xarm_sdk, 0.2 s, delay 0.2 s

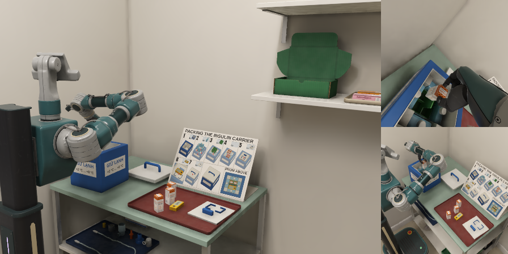R 462 205 225, -1 -12 -99, 100 8 -2, 15, tips 16 25 124, 15 66 126, 6 44 64, -10 42 58, -22 41 52. Base. Camera -716 -1089 677, 83 52 -22, 54 -84 2
arm.set_servo_cartesian([462.0, 204.6, 224.6, -178.7, 6.8, 94.8])
arm.set_gripper_position(133)
arm.move_thumb(15.9, 25.1, 124.2)
arm.move_index(14.8, 65.8, 125.5)
arm.move_middle(6.2, 44.4, 64.2)
arm.move_ring(-10.4, 41.9, 57.7)
arm.move_little(-21.7, 40.9, 52.2)
base.move(0.0, 0.0, 0.0)

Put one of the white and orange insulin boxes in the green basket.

arm.set_servo_cartesian([462.4, 200.7, 184.9, -178.8, 6.8, 94.8])
arm.set_gripper_position(5)
arm.move_thumb(14.8, 32.1, 122.2)
arm.move_index(15.7, 57.5, 123.6)
arm.move_middle(6.1, 44.6, 64.3)
arm.move_ring(-10.5, 42.1, 57.6)
arm.move_little(-21.2, 40.5, 52.4)
base.move(-0.1, 0.0, 0.0)
